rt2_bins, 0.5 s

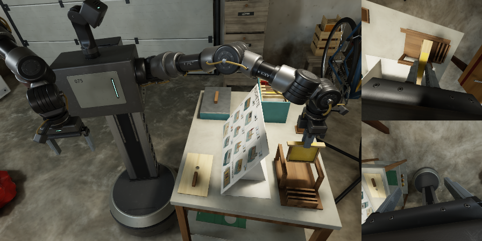R 457 -10 310, 0 0 -100, 0 -100 0, 110. L 445 792 211, 0 0 -100, 98 -22 0, 19. Base. Camera 1011 381 846, -77 -3 -64, 4 99 -10

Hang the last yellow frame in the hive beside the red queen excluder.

0 128 128 128 128 128 128 0 46 140 149 129 127 126 255 128 128 128
